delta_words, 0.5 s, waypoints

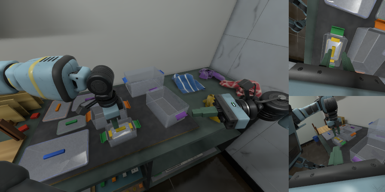R 177 280 241, -96 26 10, 10 0 99, 0. L -126 376 272, 1 100 0, -43 1 90, 32. Base. Camera 482, 0 65 76, 100 0 0

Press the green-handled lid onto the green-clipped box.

R left 1 up 1 L left 138 up 15 away 31 B500500500
